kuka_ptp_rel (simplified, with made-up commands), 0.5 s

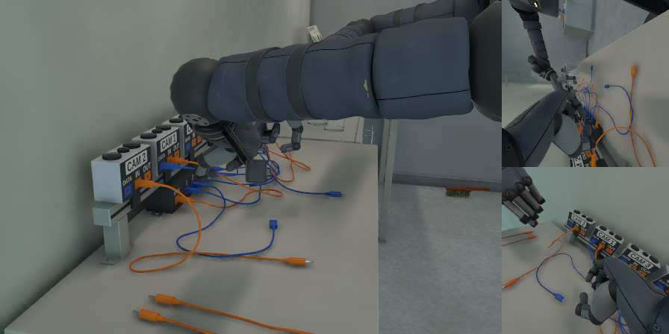R joints 75 24 -92 110 40 -60 83, 484 76 130, -6 30 -95, 94 35 4, 12, tips 17 28 106, 18 66 108, 6 44 74, -10 41 66, -22 39 60. L joints 68 72 -79 92 139 -61 -133, 520 291 158, 54 -37 -76, 50 87 -7, 12, tips 18 -28 106, 18 -66 107, 6 -44 74, -10 -41 66, -21 -39 60. Torso joints 726. Base. Camera 276 953 397, 26 -91 -31, -96 -28 1

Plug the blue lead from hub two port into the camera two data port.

R: PTP_REL {A1 -11.93, A2 -6.63, A3 -3.16, A4 -8.73, A5 -16.21, A6 2.00, A7 9.00}
R: GRIP(12.1)
L: PTP_REL {A1 -1.41, A2 -2.95, A3 1.25, A4 -10.14, A5 3.36, A6 -21.84, A7 -16.16}
L: GRIP(11.7)
